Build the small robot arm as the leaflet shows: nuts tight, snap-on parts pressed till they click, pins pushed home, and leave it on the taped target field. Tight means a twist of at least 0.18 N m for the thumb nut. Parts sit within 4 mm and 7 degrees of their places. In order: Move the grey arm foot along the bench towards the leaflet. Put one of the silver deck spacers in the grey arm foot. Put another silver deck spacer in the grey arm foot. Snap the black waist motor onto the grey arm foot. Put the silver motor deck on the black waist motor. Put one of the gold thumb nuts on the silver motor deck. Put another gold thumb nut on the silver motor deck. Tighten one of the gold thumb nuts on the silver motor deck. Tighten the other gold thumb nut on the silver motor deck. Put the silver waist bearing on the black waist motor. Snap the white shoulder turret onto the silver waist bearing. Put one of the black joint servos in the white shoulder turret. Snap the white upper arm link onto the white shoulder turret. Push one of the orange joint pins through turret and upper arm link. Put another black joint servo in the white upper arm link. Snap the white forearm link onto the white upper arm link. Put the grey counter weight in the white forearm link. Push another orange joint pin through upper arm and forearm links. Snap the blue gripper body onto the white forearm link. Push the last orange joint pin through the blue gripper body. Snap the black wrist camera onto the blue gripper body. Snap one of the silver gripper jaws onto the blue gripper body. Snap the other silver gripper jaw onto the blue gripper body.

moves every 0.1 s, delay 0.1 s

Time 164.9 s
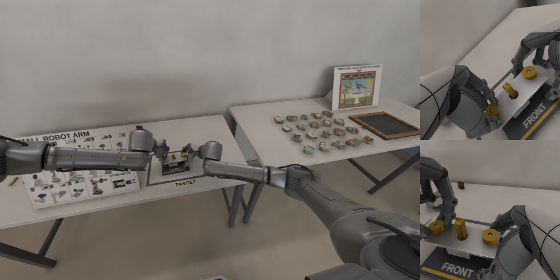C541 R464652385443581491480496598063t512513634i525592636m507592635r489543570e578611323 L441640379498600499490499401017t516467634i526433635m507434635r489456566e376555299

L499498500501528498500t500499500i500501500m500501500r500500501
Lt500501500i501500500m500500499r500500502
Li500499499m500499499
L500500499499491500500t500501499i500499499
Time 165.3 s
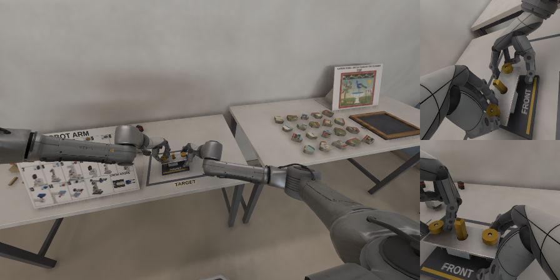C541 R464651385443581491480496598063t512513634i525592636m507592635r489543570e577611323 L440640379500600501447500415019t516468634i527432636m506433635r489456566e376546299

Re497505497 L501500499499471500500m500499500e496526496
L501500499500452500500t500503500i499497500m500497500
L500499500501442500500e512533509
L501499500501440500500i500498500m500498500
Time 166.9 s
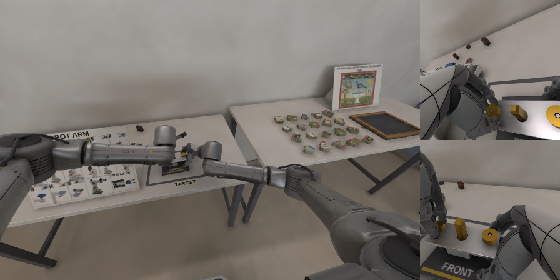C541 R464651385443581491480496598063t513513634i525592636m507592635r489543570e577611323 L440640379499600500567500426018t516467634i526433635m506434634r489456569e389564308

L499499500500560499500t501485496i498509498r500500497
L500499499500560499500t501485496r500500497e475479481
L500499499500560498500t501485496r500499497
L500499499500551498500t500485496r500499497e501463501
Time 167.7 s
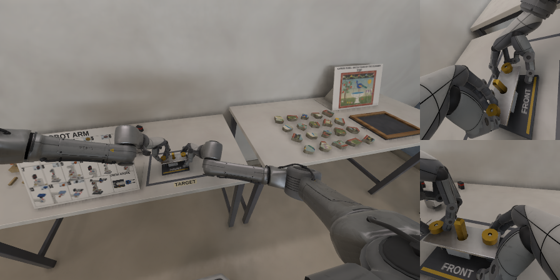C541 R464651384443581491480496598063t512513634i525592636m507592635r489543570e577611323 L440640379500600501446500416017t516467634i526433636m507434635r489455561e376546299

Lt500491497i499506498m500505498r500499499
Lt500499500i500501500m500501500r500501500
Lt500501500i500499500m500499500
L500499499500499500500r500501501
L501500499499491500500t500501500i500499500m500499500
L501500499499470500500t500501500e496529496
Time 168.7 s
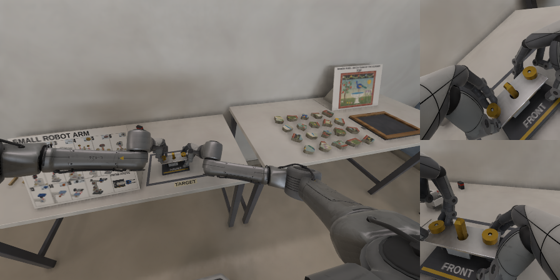C541 R464651385443582491480496598063t513513634i525592636m507592635r489543570e578611323 L440640379501600500511499401028t515472634i526427636m507428635r489455561e376558299

L502499500500440501500t501497500i499505499m500502500r500502510e542518528
L501499499500441502500t501495501i500507500m500504501
L501499499500450502500t501496500e543515523
L501500499499471502500t500501500i500505500m500504500
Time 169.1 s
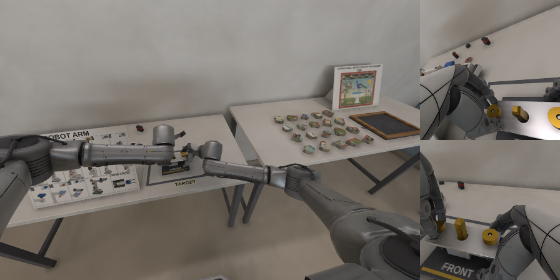C541 R464651385443581491480496598063t512513634i525592636m507592635r489543570e577611323 L440640379501600501581499441022t515469635i526432636m507430635r489457571e390566308

Li500501500m500505500
L500500500500498501500i499500499m500505500
L500500500500508501500t500497500i499504499m500501500
L500500500500530500500t501491498i499507498m500502498r500499499
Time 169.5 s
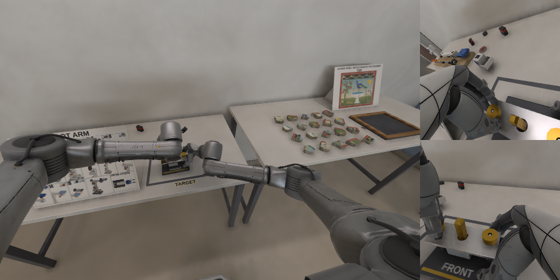C541 R464651385443581491480496598063t512513634i525592636m507592635r489543570e578611323 L440640379500600500589500454022t515471634i526432636m507434636r489457571e397568311

L500499500500549500500t501485497i499510498m499505497r500500497e464486481
L499499499500557500500t501485496m499506497r500500497
L499499498500559499500t501484495i498509497m500507497r500500497e461482475
L499499499500560499500t501484495i498510497m500507497r500500497
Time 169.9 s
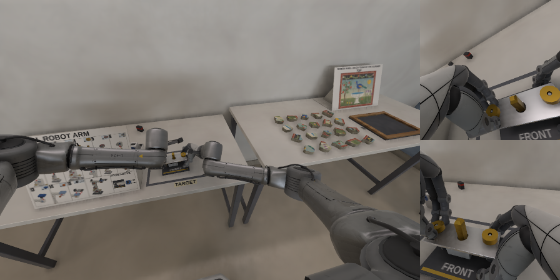C541 R464652385443581491480496598063t512513634i525592636m507592635r489543570e577611323 L441640379499600499541500409017t516467634i526434636m506434635r489457568e385564305

L499499499500560499500t501485495r500500497e475477482
L499500498500559499500t501485495r500500497
L499499499500550498500t500491498i499506498m500504499r500500499e500462501
L499498500501528498500t500499500i500501500m500501500r500500501
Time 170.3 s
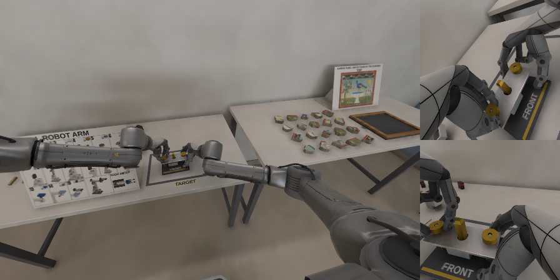C541 R464651385443581491480496598063t512513634i525592636m507592635r489543570e578611323 L441640379498600500460499408017t516467634i526434636m506433635r489457565e375553298

Lt500501500i499500500m501500500r500500502
Lt500501500i500499500m500499500
L500500499499491500500
L500501499499470500500t500501500i500500499m500499499
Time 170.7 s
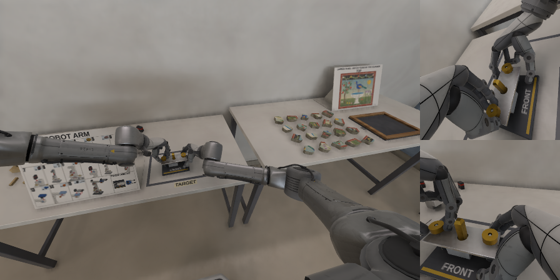C541 R464652385443581491480496598063t512513634i525592636m507592635r489543570e577611323 L441641379500600501448500415021t515469634i526432637m507432636r489457566e376548299

L500500499500452500500t499504500i499497499m500496499e500537498
L499500500501443500500i499496499m500496499
L501499501501441500500i499497500m500497500e525524519
L501500500500441500500t500500499m500499500
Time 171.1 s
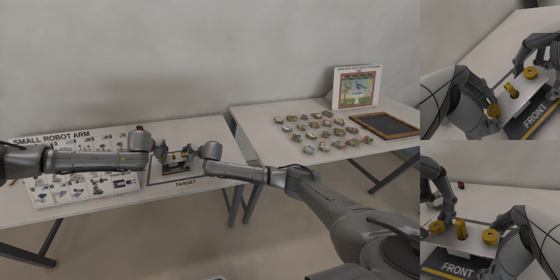C541 R464652385443581491480496598063t512513634i525592636m507592635r489543570e578611323 L440641379501600500511500401028t515472634i526428635m507428634r489457567e376560299

L502500500500441501500t501496500i500503500m500502501r500500505e542517528
L501499500500440502500t501495500i500507499m500504500
L502499499500450502500t500497501e544514524
L501500499499471502500t500501500i500505500m500505500
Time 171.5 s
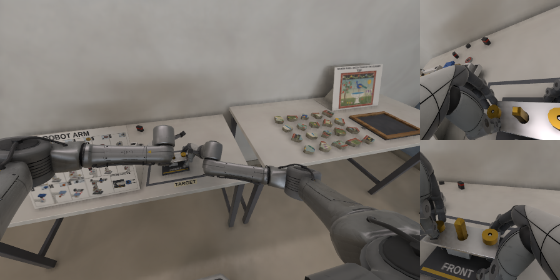C541 R464652385443581491480496598063t512513634i525592636m507592635r489543570e577611323 L440640379502600501581499441023t515470634i526432635m507430635r489457571e390567308

Li500499500
Li500499500m500504501
L500500499500508501500t500497500i500502500m500501500
L500500499500529500500t501490498i499506499m500503498r500500498
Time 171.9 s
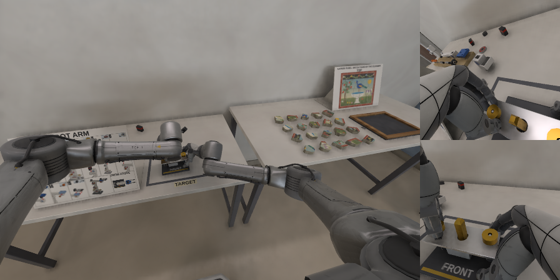C541 R464651385443581491480496598063t512513634i525592636m507592635r489543570e577611323 L440640379500600500589500454022t515471634i526432635m507434636r489457571e396568311

L500500500500549500500t501488497i499507498m500504497r500500497e464487481
L500500499500558500500t501489497i499507498r500500497
L500499499500560499500t501488497i499508498m500504498r500500497e461481475
L500499499500560499500t501487497m500505498r500500497
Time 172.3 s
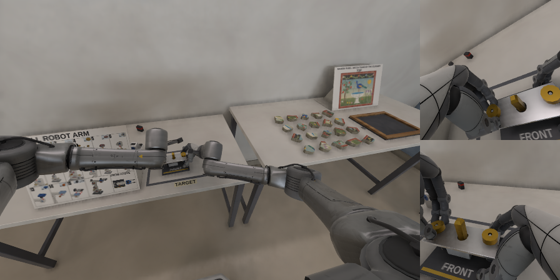C541 R464652385443581491480496598063t512513634i525592636m507592635r489543570e578611323 L441640379499600500541500409018t516468634i526433636m507434635r489456568e385564305

L500499499500560499500t501485496i498510497m500506498r500500497e475478482
L501500498500559498500t501485495m500507497r500500497
Re498506496 L500499499500550498500t500491498i499507498m500504499r500500499e500463502
Re498501498 L500499499500529498500t500499500i500501500m500501500r500500501
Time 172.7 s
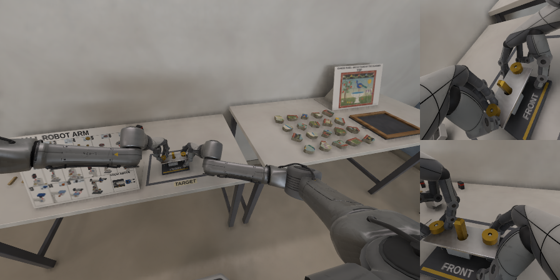C541 R464651385443581491480496598063t512513634i525592636m507592635r489543570e578611323 L441640379499600500461499408018t516467634i526433636m507434635r489456565e375554298

Lt500501500i500499500m500499500r500500502
L500499499500500499500t500501500
L500500499500491500500t500501500
L500500499500470500500t500501500i500499500m500499500
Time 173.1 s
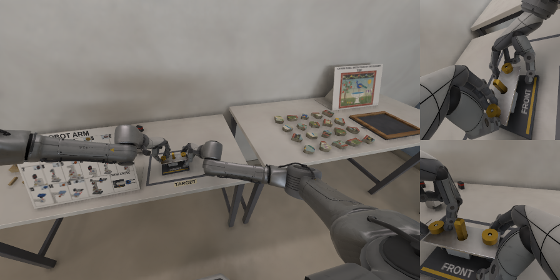C541 R464651385443581491480496598063t512513634i525592636m507592635r489543570e578610324 L440640379500600500448500415021t515469634i526431636m507432635r489456566e376547299

L500500499500452500500t499504500i500497500m500497500e500538498
L500500500501442500500i500496500m500497499
L501499501501441500500t500502500e527525520
L501500500500441501500t500499500r500500501
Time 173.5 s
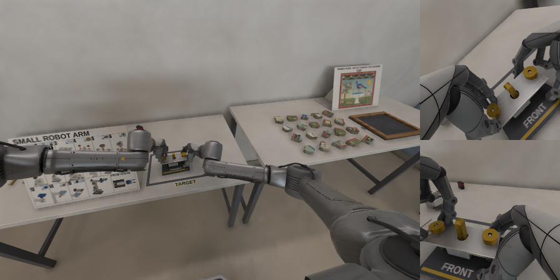C541 R464652385443581491480496598063t512513634i525592636m507592635r489543570e578610324 L440640379501600500511500401028t515472634i526428636m507429635r489456566e376560298

L501499500500441501500t501497500i500507499m500502501r500500505e542518528
L501500500500440502500t501495500i500508499m500503501
L502499500500449502500i499508499m500504500e544514524
L502499499499471502500t500501500i499506500m500505500
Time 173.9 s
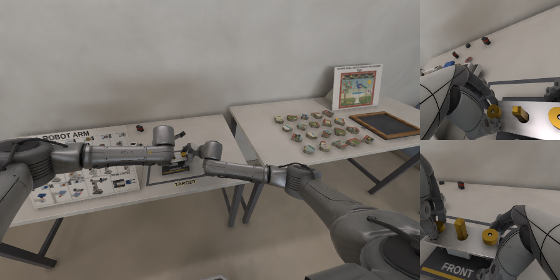C541 R464651385443581491480496598063t512513634i525592636m507592635r489543570e578610324 L440640379501600500581499441022t515470634i526433636m507430635r489456571e390568308

Lt500501500i499501500m500505500
L499499499500498501500m500505500
L500500499500508501500t500495499i499505498m500502499
L500500500500530500500t501488497i499509497m499504497r500500497
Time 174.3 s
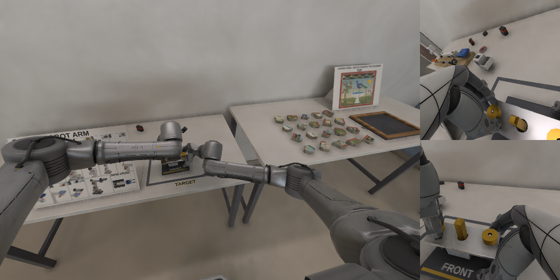C541 R464651385443581491480496598063t512513634i525592636m507592635r489543570e578610324 L440640379500600500589500454021t515471634i526433636m507434636r489456571e396569311

L500499500500549500500t502482495i499512496m499506496e463484481
L500499499500558500500t501485496i499510497r500500497
L500499499500559499500t501483496i498510497m500506498r500500497e461484474
L500499499500559499500t501484496r500500497
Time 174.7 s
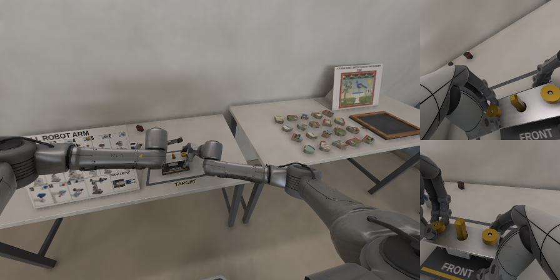C541 R464651385443581491480496598063t512513634i525592636m507592635r489543570e578610324 L441640379499600500541500409017t516468634i527435636m506435634r489456568e385564305

L500499498500559499500t501484496r500500497e475477482
L500500498500560499500t501485495i498511496r500499497
L500499499500551498500t501486495m500507497r500499497
L500499500500529498500t500486496i497512496r500499497
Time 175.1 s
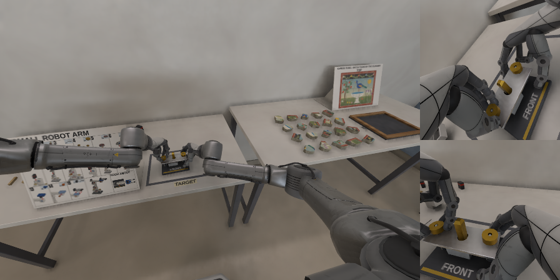C541 R464651385443581491480496598063t512513634i525592636m507592635r489543570e578610324 L441640379498600500460499408016t516467634i527434636m506434635r489456564e375554298

Lt500486496r500499497
Lt501485496
Lt500487496i498511497m500505498r500499499
Lt500492498i499507498m500503499
Lt500499500i500501500m500501500r500500501
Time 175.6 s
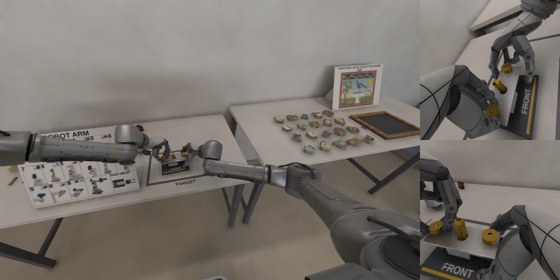C541 R464651385443581491480496598063t512513634i525592636m507592635r489543570e578610324 L441640379500600500446500416017t516468634i526434636m507434635r489454561e375548298

L500499499500499500500t500501500i500499500m500499500
hold
L500500498500491500500t500501499i499500499e498509499
L500500499500471500500t500501500i499499500m500499500
L500500500500452500500t499504500i499496499m500496499e503537501
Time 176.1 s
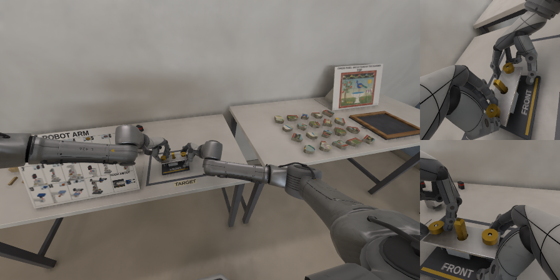C541 R464651385443581491480496598063t512513634i525592636m507592635r489543570e578610324 L441639378500600500454500411021t515469634i526432636m507432635r489454562e375549298

L500500500501442500500t500503500
L501499500501441500500t500501500e526525519
L501500500500441501500i500497500m500498500r500501503
L501499501500441501500t500498501i500503500m500501501r500502510e542517528
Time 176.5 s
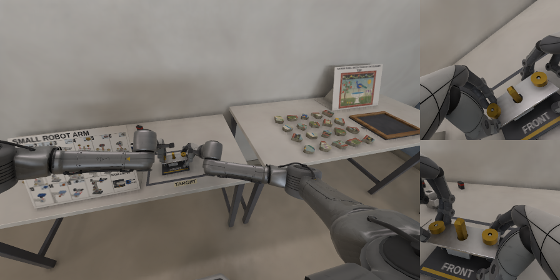C541 R464651385443581491480496598063t512513634i525592636m507592635r489543570e578610324 L440640379501600500531500405027t515472634i525428635m507428634r489454562e378563300

L501500500500440502500t501496501i500504500m500503501
L501499500500449502500t501496500
L502500499499471502500t500499500i500505500m500505500
Lm500505500
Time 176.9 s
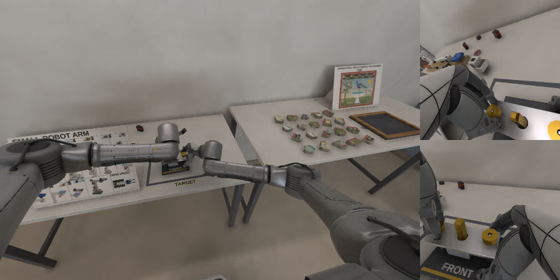C541 R464651385443581491480496598063t512513634i525592636m507592635r489543570e577610324 L440640379501600501588499452022t515470635i525431635m507431635r489456571e394570309

Li501500500m500505500
L500499499500508501500t501493498i500502499m500501499e496494499
L500499500500530500500t501487497i499504499m500503498r500500497
L500499500500549500500t501486496i499506498m500504497e463484481
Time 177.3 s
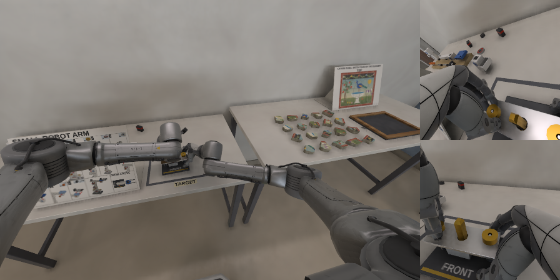C541 R464651385443581491480496598063t512513634i525592636m507592635r489543570e578610324 L441640378500600500585500447020t515469634i526432635m507433636r489456571e396570310

L499499499500558500500t501486497i499507498m500506498r500500497
L499499499500559499500t501485496i499508498m500506498r500500497e460482474
L499499499500559499500t501484495i498508497m500507497r500500497
L499499499500559499500t501484495r500500497e474477481
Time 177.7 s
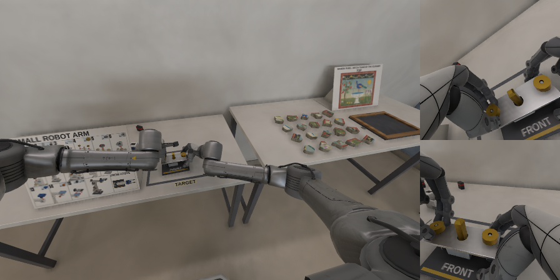C541 R464652385443581491480496598063t512513634i525592636m507592635r489543570e578611324 L441640379499600499521500402017t516467634i526433635m507434635r489456567e381564302

L499500499500560498500t501485495i498509497r500500497
L499499500500551498500t500491498i499506499m500505499r500500499e499461502
L499498500501528498500t500499500i500501500m500501500r500500501
Lt500501500i501500500m500500501r500500502
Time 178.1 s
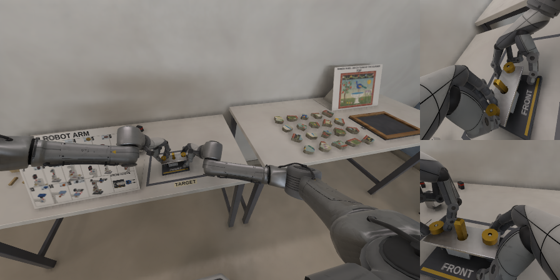C541 R464652385443581491480496598063t512513634i525592636m507592635r489543570e578611324 L441641379499600500449499414018t516467634i525432636m507433635r489456564e375552298

Lt500501500i500499500m500499500
L500500499500491500500
L501501499499470500500t500501500i499499500m500499499e497530496
L500501500500452500500t499504499i500497499m500496499
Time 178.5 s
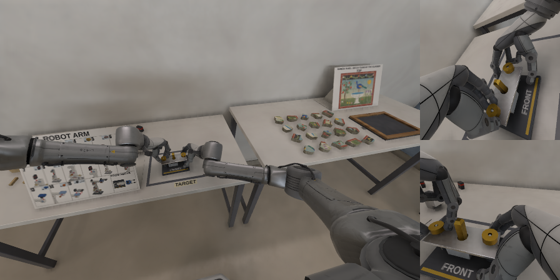C541 R464652385443581491480496598063t512513634i525592636m507592635r489543570e578611323 L440641378500600500455500411021t515468634i526430636m507431636r489456566e374551298

L500500500501443500500t499503500i500497499e514533509
L501499500501441500500
L502499501501441501500m500498500r500500502e536519526
L501500500500441501500t500498500i500502500m500502500r500500505
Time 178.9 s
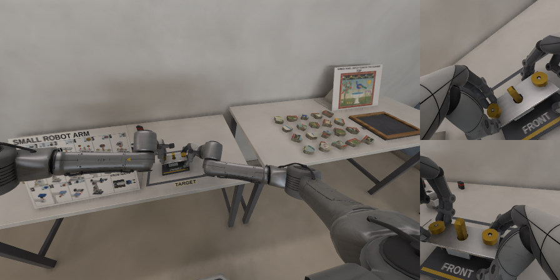C541 R464652385443581491480496598063t512513634i525592636m507592635r489543570e578610324 L440641379501600500532500405028t515472634i526427635m507428635r489456566e378564300

L501499500500440501500t501495500i500503500m500504500e547518528
L501499499499449502500
L502499499499471502500t500501500i500503500m500504500
Lt500501500i500503501m500504501
